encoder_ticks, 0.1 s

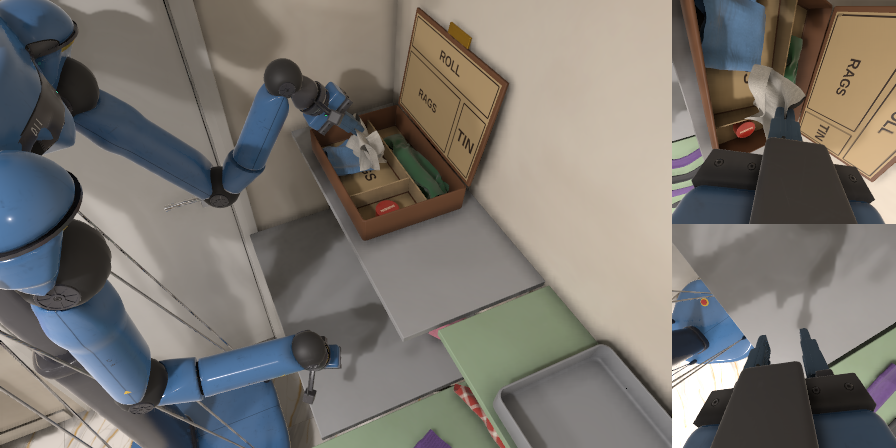R joints 4 -11 96 15 -73 -75, 405 -180 102, 21 24 -95, 92 -39 11, 44. L joints -13 30 121 -9 -110 97, 620 123 543, 67 0 -74, 74 0 67, 2. Torso joints 840. Base. Camera 303 -669 1196, 20 63 -75, 93 -36 -5
2090,1919,3138,2223,1214,1197,44,1897,2392,3422,1944,802,3149,2,840,0,0,2048

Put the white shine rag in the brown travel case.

2090,1920,3137,2223,1214,1198,44,1902,2402,3394,1950,803,3151,0,840,0,0,2048
